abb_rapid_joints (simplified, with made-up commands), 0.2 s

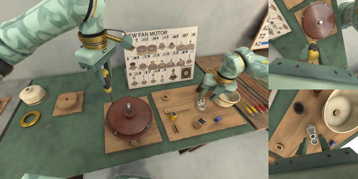R joints 93 55 -95 97 -124 97 31, 508 -311 64, 1 0 -100, -30 -95 0, 39. L joints 95 34 -66 114 153 -143 -153, 423 132 233, -2 -2 -100, -94 33 1, 31. Torso joints 290. Base. Head 6 50. Camera 162 7 496, 64 6 -77, 10 -100 0
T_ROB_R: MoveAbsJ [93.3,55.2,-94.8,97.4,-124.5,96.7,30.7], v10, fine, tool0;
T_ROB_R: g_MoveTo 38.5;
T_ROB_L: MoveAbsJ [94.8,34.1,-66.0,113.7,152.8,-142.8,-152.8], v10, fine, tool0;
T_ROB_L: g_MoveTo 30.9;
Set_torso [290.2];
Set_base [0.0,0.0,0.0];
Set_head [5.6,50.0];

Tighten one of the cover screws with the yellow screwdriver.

T_ROB_R: MoveAbsJ [93.4,55.3,-94.8,97.5,-124.5,96.7,30.7], v10, fine, tool0;
T_ROB_L: MoveAbsJ [97.0,34.5,-67.5,113.7,152.7,-140.5,-148.1], v50, fine, tool0;
T_ROB_L: g_MoveTo 21.5;
Set_head [5.7,50.1];
